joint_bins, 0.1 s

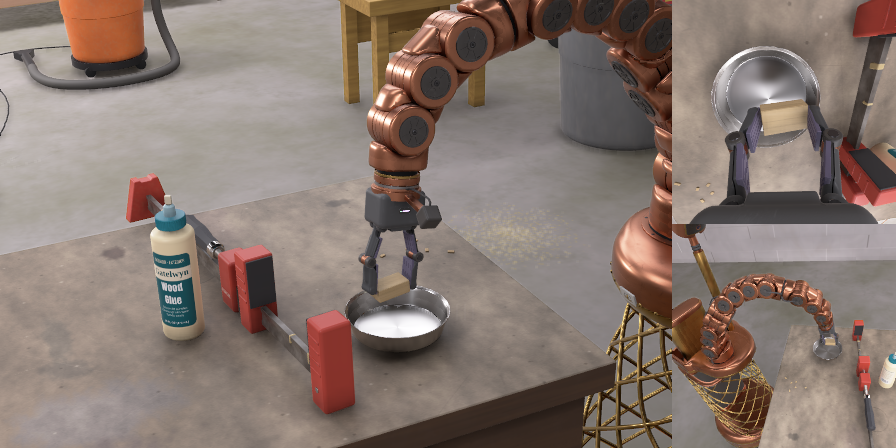R joints -18 13 -7 17 19 22 83, 587 312 93, 9 17 -98, 87 46 17, 51. Torso joints 592. Camera 631 1598 812, 2 -90 -44, -100 0 -4

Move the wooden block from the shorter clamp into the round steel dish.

127 128 128 130 129 126 126 121 128
